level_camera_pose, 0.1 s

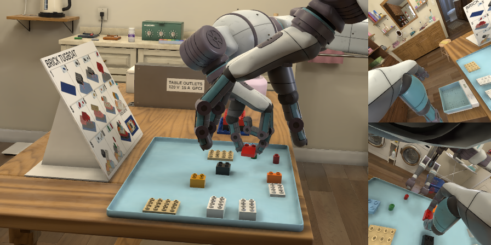R 167 370 1383, 1 100 0, 94 -1 -35, 12, tips 21 35 153, 24 80 154, 9 54 84. L 111 224 894, 0 100 0, 100 0 7, 119, tips 22 14 152, 30 -130 154, 6 -130 154. Base. Camera 438, 1 23 97, 100 -4 0
R542592596501600500594499465012t500500500i500500500m500500500 L528556473500600500600500507119t500500500i500500500m500500500 B500500500

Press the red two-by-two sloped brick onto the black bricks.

R542589609501600498580498440000t503524493i503477493m500500497 L528556474500600500600500507119
